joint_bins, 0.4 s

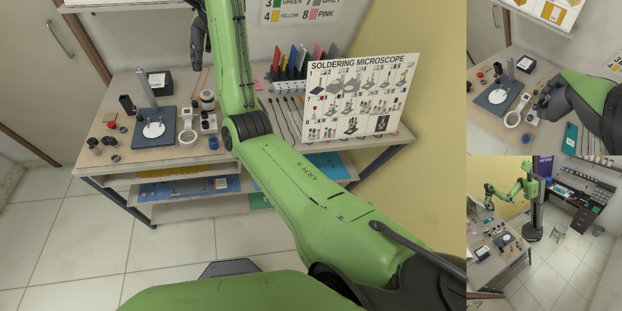R joints 68 -18 75 -112 14, 645 37 324, -14 23 -96, 99 11 -12, 18, tips 14 31 124, 24 64 125, 6 63 125, -10 43 56. Torso joints 699. Base. Camera 123 -10 603, 57 -6 -82, -11 -99 0

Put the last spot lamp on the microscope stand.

128 128 127 129 127 7 128 128 128 128 127 127 128 128 128 128 128 128 128 128 128 162
